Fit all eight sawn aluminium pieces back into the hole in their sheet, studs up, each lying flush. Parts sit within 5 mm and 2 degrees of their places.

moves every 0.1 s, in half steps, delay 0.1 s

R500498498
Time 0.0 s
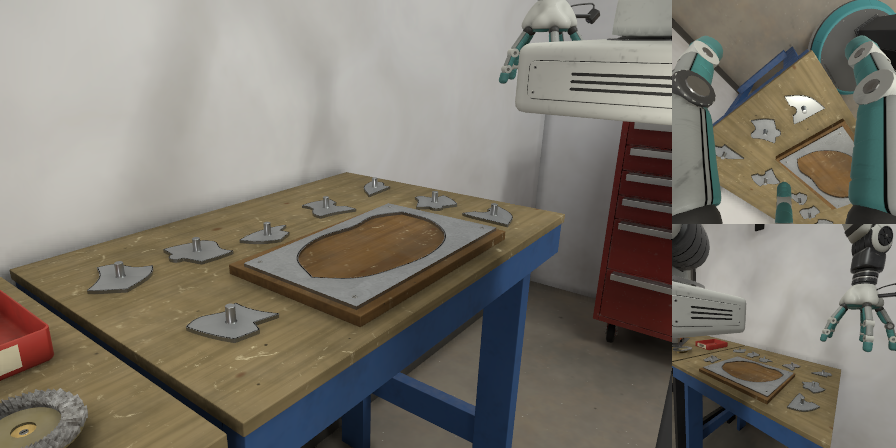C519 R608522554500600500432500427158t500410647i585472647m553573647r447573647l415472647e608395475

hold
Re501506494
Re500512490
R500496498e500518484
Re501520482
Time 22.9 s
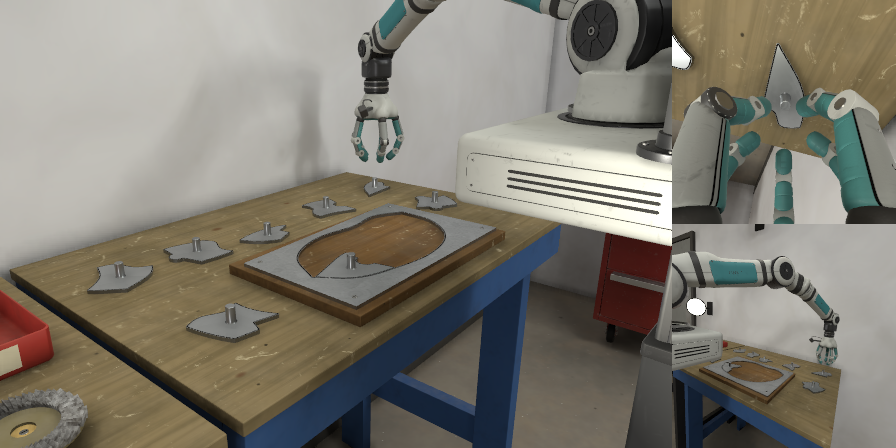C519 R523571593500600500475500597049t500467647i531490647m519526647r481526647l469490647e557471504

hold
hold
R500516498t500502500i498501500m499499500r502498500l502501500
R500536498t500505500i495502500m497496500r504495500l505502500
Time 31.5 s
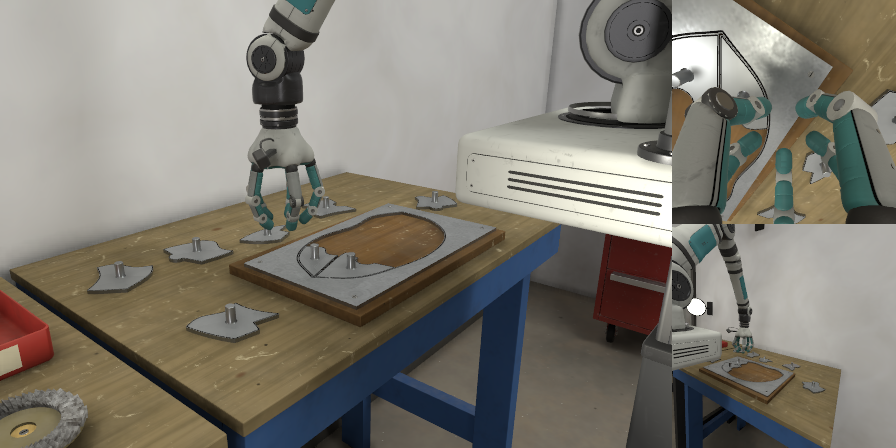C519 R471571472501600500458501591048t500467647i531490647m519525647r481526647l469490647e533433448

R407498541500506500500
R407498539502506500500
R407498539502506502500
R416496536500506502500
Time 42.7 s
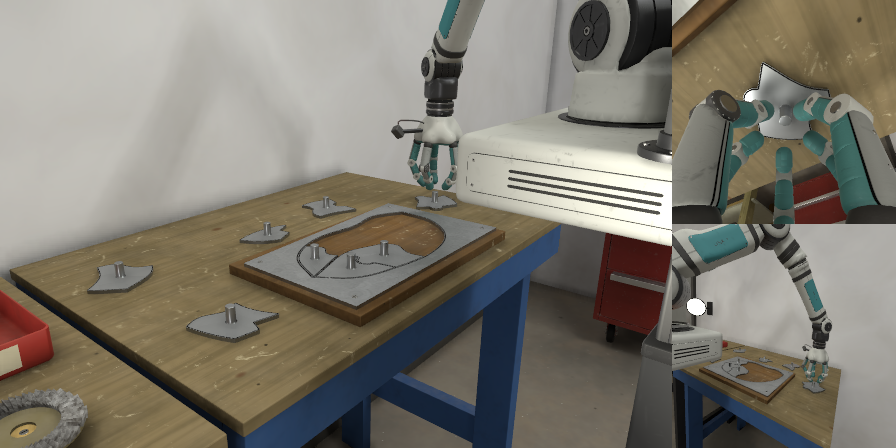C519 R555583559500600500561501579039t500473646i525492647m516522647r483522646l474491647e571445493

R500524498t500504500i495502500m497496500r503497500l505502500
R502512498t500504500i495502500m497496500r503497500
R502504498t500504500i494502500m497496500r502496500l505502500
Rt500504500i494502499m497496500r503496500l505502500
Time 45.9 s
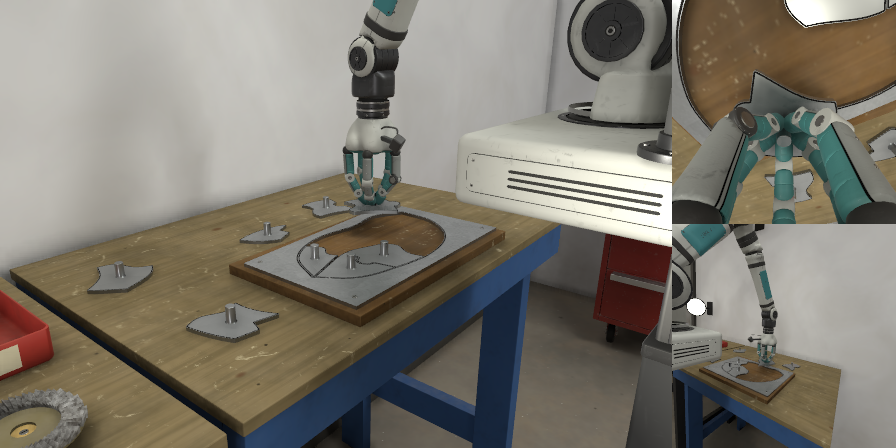C519 R512573499500600500409500541009t500487646i512496646m507510648r492510646l488496647e552425458

R449502424498434502500
R460510441498448502500i491505494m489488491l512506493
R475520464500466502500
R489528482500484502500
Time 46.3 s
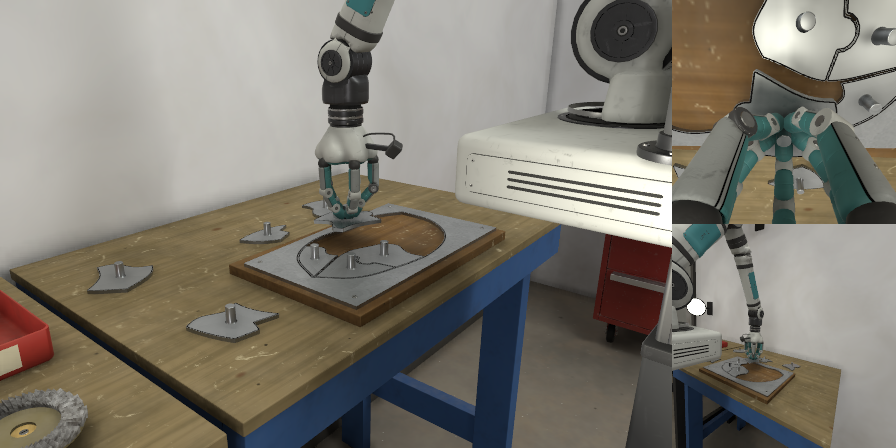C519 R501575484501600500400501497009t500487646i512496646m507510648r492510646l488496647e546427453

R497530493
R500522500
R504514501500500500500
hold
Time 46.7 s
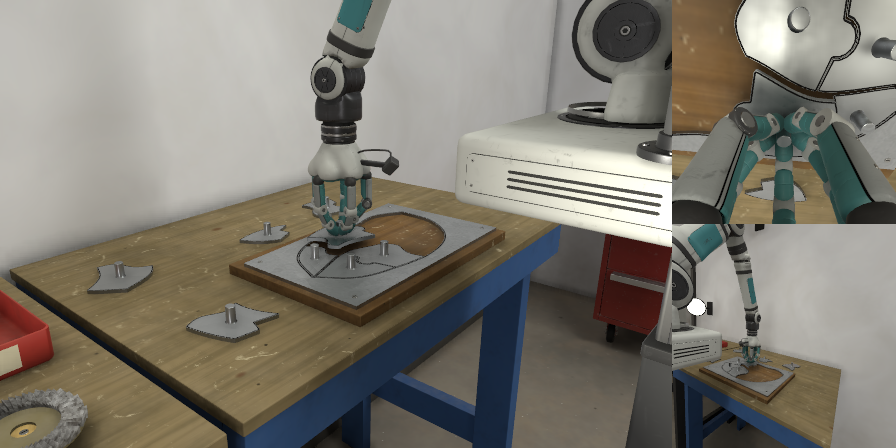C519 R500581483500600500400500493009t500488646i512497645m507510648r492510646l488496647e542430455

hold
hold
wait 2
R504498503
hold
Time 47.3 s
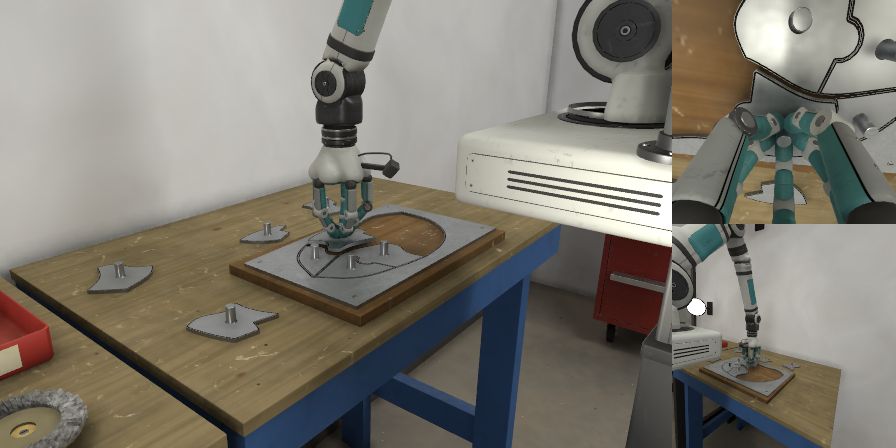C519 R500581483500600500400500493009t500488646i512497645m507510648r492510646l488496647e542430455

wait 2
R502500498
R502502498
R502506498500498500500
R502506500
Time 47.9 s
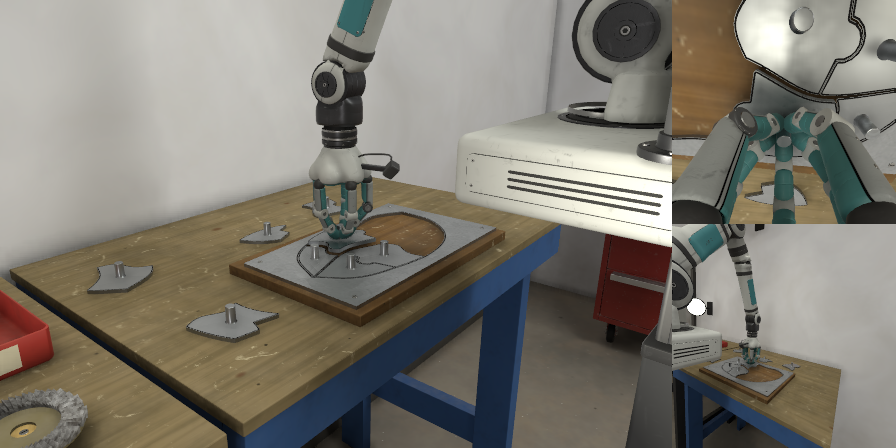C519 R500582483501600500400501492009t500488646i512497645m507510648r492510646l488496647e541430456

R502504500
R500502498t499508496i491505495m489487490r508489493l512506493
R500502498
R502502498
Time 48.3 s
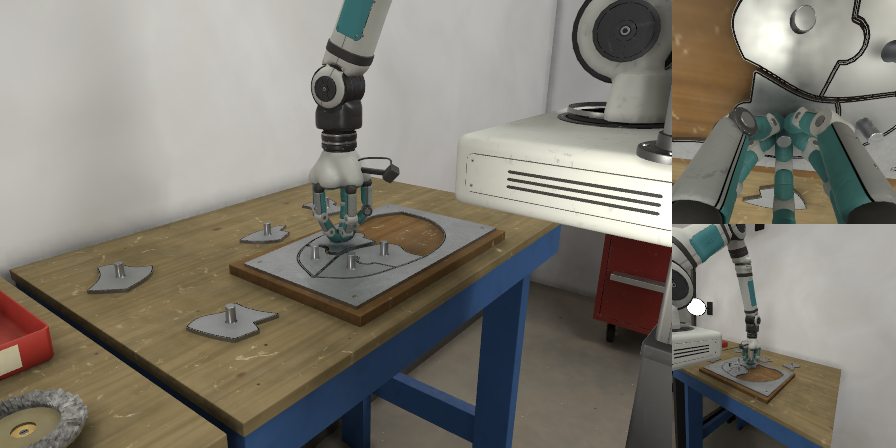C519 R500583482501600500400501492009t500487646i512497646m507510648r492510646l488496647e540431456

R504502501
hold
R502498500
hold
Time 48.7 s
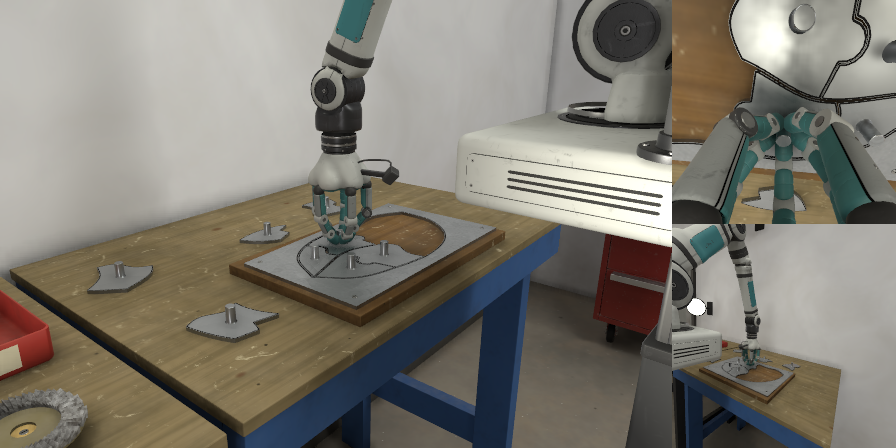C519 R500584482500600500400500492009t500487647i512496646m507510648r492510647l488496647e540431456

Rt500506497i493504496m492490493r506492494l509505495
Rt500502499i498501499m497497498r502497498l503502498
R504496501t500499500i501500500m500501500r500501500l499500500
hold
Rt500499500m500500499r500501500
R502496500i501500499m500500499r500500499l499500499
R502494500t500497499i503499499m502502499r498502499l497499499
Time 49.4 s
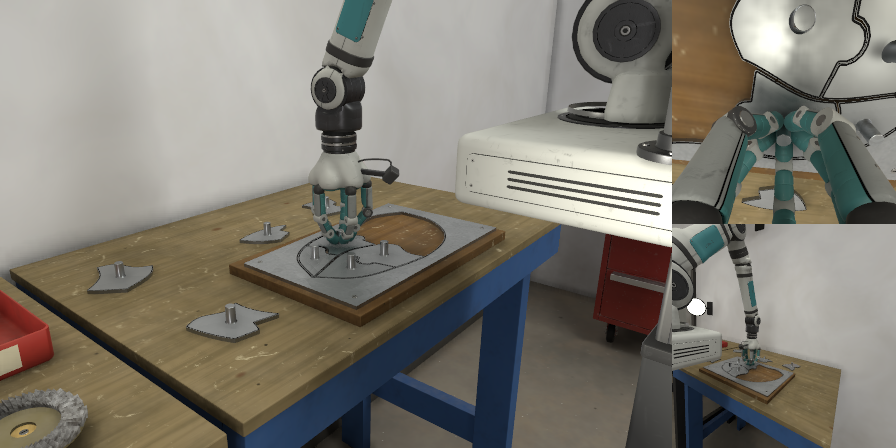C519 R500583483501600500400501492013t500485647i514496646m508511648r491512647l486495647e540431456

R502480498t500494499i507498500m505507499r496505499l493498499
R503464496t500491500i510497501m507509499r494507500l491497500
R496450489500498502500t500489500i511496501m507510500r494509500l490497500
R488446474500496500500t500489500i512496500m507509500r493509500l490497500
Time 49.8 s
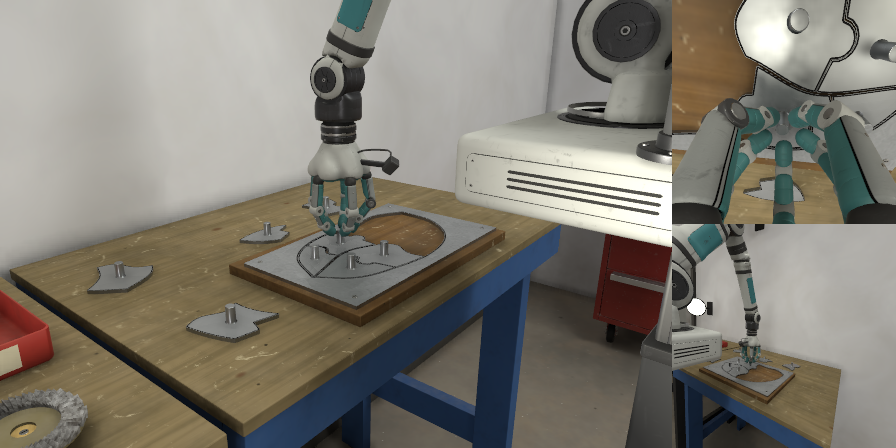C519 R499577481500600500400500491031t500476647i522493646m514519646r486518646l478493646e544427453

R473460451500492500500t500491500i509496500m505507500r494508500l491497500
R460478433500488500500i505498500
R451492420498484500500
R447496411498484500500
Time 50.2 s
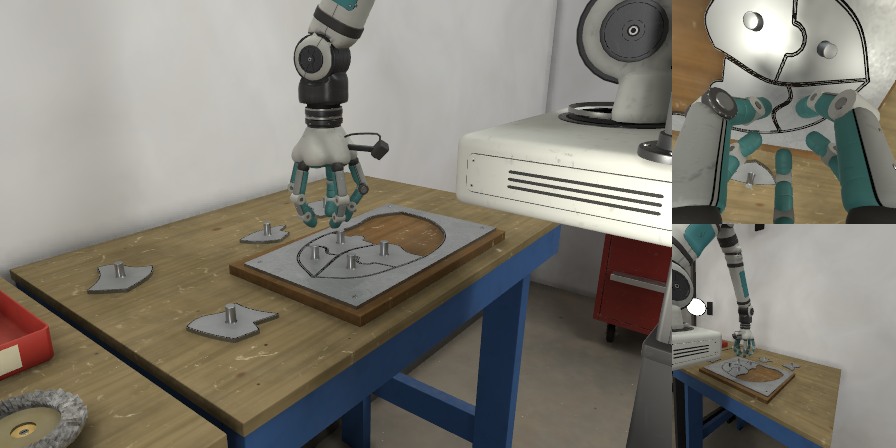C519 R491571468501600500401501483048t500467647i530490646m519526646r481526646l469490646e544425444

R445498407500484502500
R445498407500482502500
R445498407498482502500
R445498407498482500500
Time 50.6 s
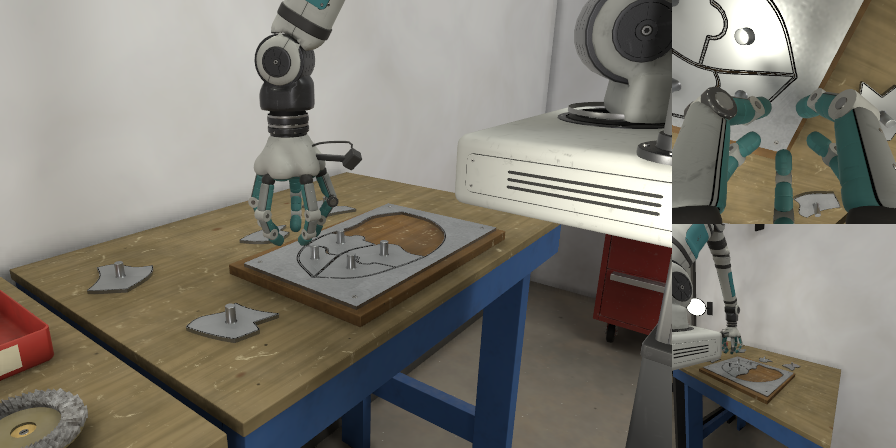C519 R478571447500600500404500470049t500467647i530490646m519526646r481526646l469490646e538427435

R445498409500482500500
R447498409500484502500
R454498418498486502500
R460498429498488502500
